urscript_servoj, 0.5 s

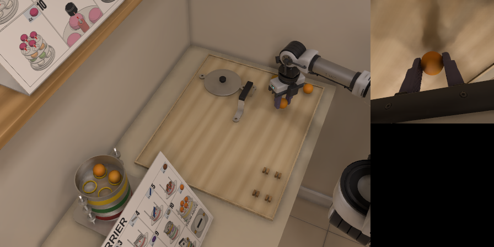R joints 100 86 -92 91 -93 88 24, 562 -452 906, 0 1 -100, -55 -84 -1, 34. Torso joints 687. Base. Camera 329 495 1954, 36 -52 -78, -85 -52 -5
servoj([1.7471, 1.5073, -1.6037, 1.5826, -1.6291, 1.5372, 0.4192])
rq_move(175)
set_torso([0.687])
set_base([0.000, 0.000, 0.0000])

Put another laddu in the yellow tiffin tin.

servoj([1.6455, 1.5748, -1.5435, 1.7885, -1.5589, 1.5922, 0.7445])
rq_move(187)
set_base([0.000, 0.000, 0.0001])
